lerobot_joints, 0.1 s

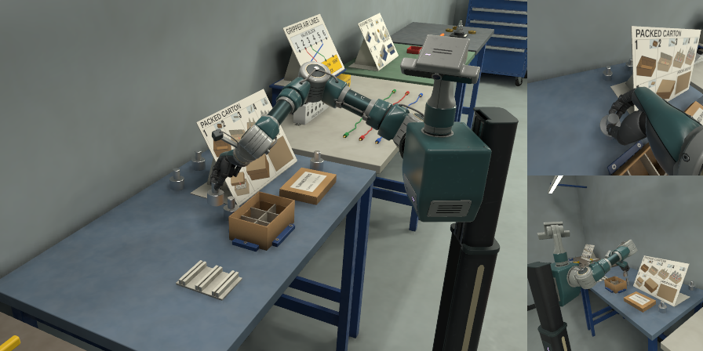R joints 114 28 -119 96 -112 89 -26, 641 -146 137, 43 8 -90, 20 -98 1, 16, tips 14 33 124, 23 63 125, 6 63 125, -10 41 57, -21 41 52. Torso joints 665. Base. Camera 521 1349 878, -1 -90 -43, -100 1 0
{"j1.pos": 113.7, "j2.pos": 28.4, "j3.pos": -119.0, "j4.pos": 96.0, "j5.pos": -112.3, "j6.pos": 89.0, "j7.pos": -26.1, "grip.pos": 16, "thumb_x.pos": 14.4, "thumb_y.pos": 32.5, "thumb_z.pos": 123.6, "index_x.pos": 23.1, "index_y.pos": 63.3, "index_z.pos": 124.9, "middle_x.pos": 5.5, "middle_y.pos": 63.2, "middle_z.pos": 124.9, "ring_x.pos": -9.6, "ring_y.pos": 40.8, "ring_z.pos": 57.3, "little_x.pos": -21.5, "little_y.pos": 40.8, "little_z.pos": 51.8, "t1.pos": 665.0, "forward.pos": 0.0, "left.pos": 0.0, "turn_left.pos": 0.0}

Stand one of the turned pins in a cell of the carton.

{"j1.pos": 116.3, "j2.pos": 26.2, "j3.pos": -116.0, "j4.pos": 102.4, "j5.pos": -108.3, "j6.pos": 94.9, "j7.pos": -20.6, "grip.pos": 1, "thumb_x.pos": 18.9, "thumb_y.pos": 59.1, "thumb_z.pos": 113.1, "index_x.pos": 21.0, "index_y.pos": 48.7, "index_z.pos": 119.7, "middle_x.pos": 5.7, "middle_y.pos": 49.5, "middle_z.pos": 118.7, "ring_x.pos": -9.6, "ring_y.pos": 41.6, "ring_z.pos": 56.0, "little_x.pos": -21.4, "little_y.pos": 41.5, "little_z.pos": 51.2, "t1.pos": 665.2, "forward.pos": -0.1, "left.pos": -0.1, "turn_left.pos": 0.0}
